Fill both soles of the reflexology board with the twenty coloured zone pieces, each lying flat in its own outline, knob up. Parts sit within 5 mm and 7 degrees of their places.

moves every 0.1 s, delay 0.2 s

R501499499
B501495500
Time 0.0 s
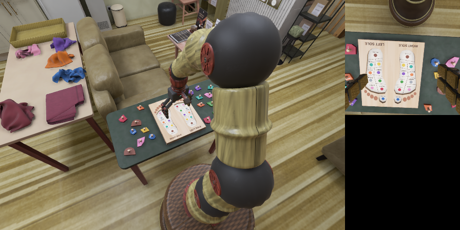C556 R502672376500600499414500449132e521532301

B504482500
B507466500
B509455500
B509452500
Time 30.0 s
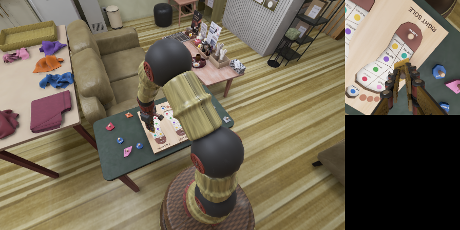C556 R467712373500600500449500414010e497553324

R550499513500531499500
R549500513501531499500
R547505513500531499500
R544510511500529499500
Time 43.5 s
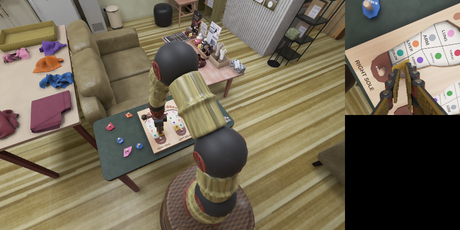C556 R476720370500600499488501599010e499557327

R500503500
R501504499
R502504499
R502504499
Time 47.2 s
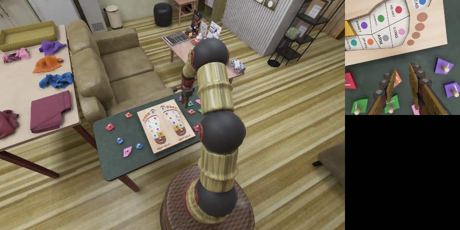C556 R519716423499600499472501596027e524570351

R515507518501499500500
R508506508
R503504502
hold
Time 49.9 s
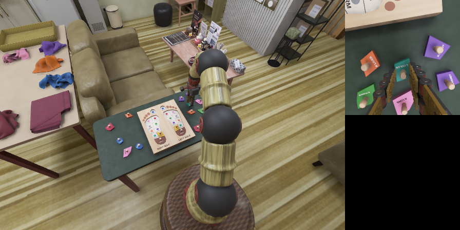C556 R529729436500600500468500595024e529585361

hold
hold
hold
hold
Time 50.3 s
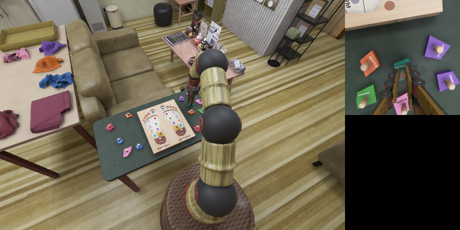C556 R529729436500600499468500595012e529585361

hold
hold
hold
hold
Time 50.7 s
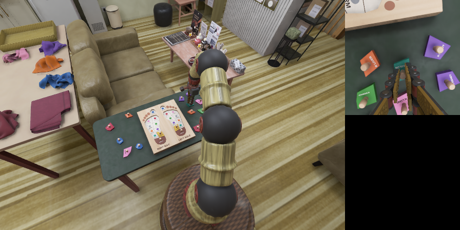C556 R529729436500600500468500595010e529585361

hold
R497491494500496500500
R495484487500491500500
R491474477501482499500
R487469467500473500500
R484467461499467500500
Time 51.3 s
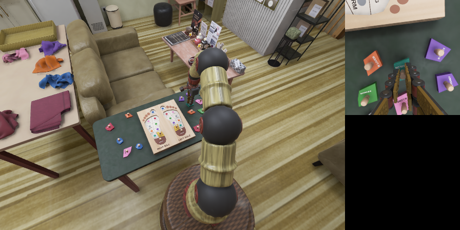C556 R528726434500600500462500593010e529582359

R483471457499464500500
R482480456499462500500
R482489456499462500500
R482496456499462500500
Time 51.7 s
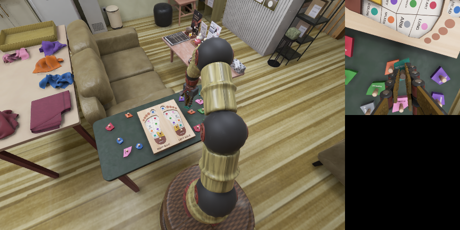C556 R522713417500600501422500562010e525563345

R483500456499462500500
R483504457499464500500
R484509460499466500500
R487513468499473500500
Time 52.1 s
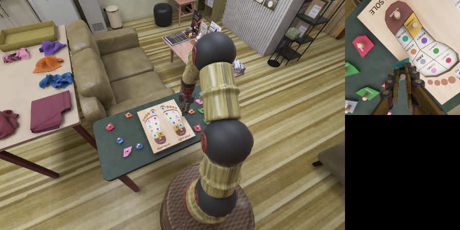C556 R515712402500600500402500518010e522558339

R491514478500481500500
R496512488500490500500
R499508495
Re499504510
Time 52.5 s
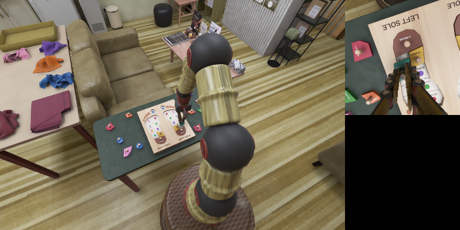C556 R510718388500600500403500477010e518558336

R500500499
R500499499
hold
hold
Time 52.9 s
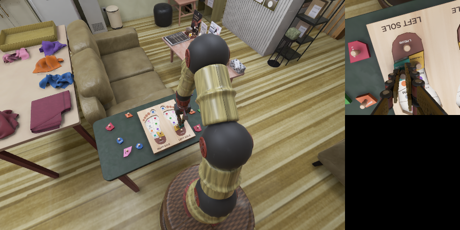C556 R510720388500600500403500476010e518558337

hold
hold
R501498500
hold
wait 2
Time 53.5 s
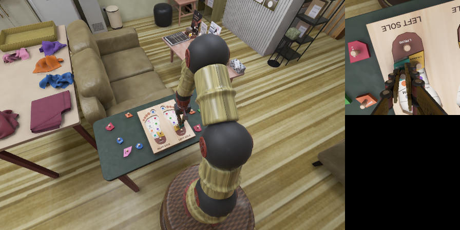C556 R510720388500600500403500476010e518559337

R500499498
R500500498
R500502498
R500503499
R500504499
R500504499
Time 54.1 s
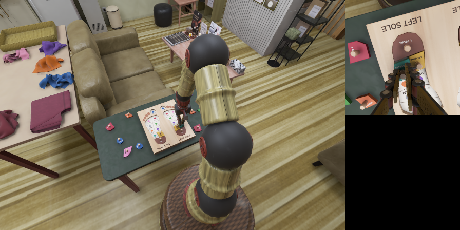C556 R510721388500600500403500476010e518559338

R500504498
R500503498
R500502499
hold
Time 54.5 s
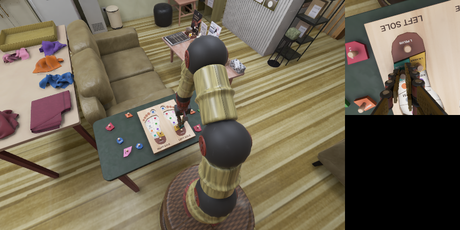C556 R510723387500600500403500476010e518561339

R500499499500500500510
hold
hold
hold
hold
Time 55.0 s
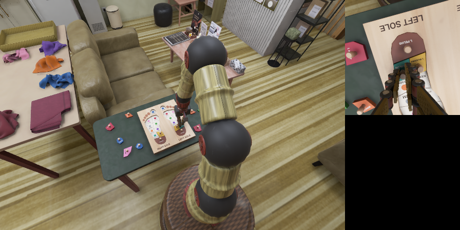C556 R510724387500600500403500476010e518561340

hold
hold
hold
hold
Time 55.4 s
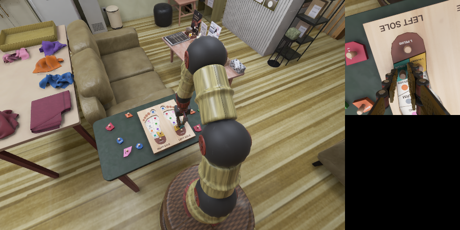C556 R510724387500600500403500476020e518561340

hold
R500492499
R500486499
R501480500
R503479502500500500507
R507484512
R513492521
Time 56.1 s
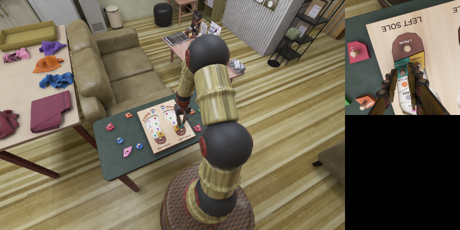C556 R510718388500600500403500476020e519557336

R519497532
R524498541
R527499544
R528498545
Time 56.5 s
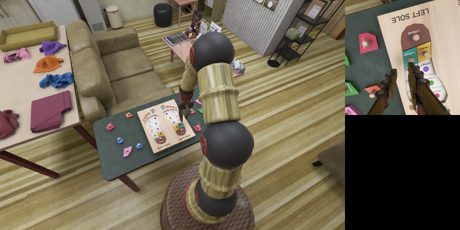C556 R516715399500600500403500476028e523560341

R527497545
R526497544
R526499544
R527498544
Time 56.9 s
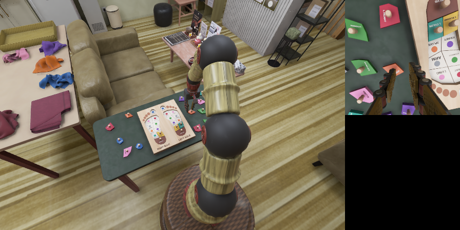C556 R526715415500600499403500476027e528565348

R526498545
R526498545
R526498544
R527498544
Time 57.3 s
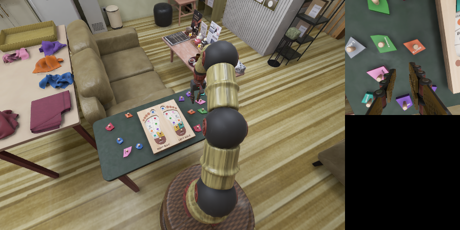C556 R538716437500600499403500476027e535578359

R525500542
R524503539
R518505531
R513507521
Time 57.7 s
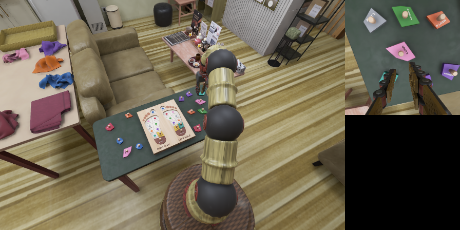C556 R549716455500600499403500476027e540593367

R506506510
R502504503
hold
hold
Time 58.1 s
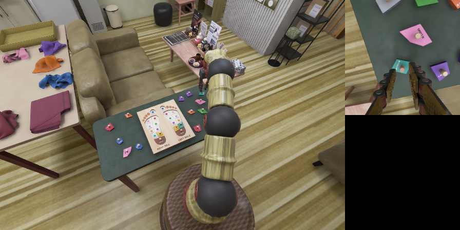C556 R553720463500600499403500476027e542601370

hold
hold
R500505499
R500511499
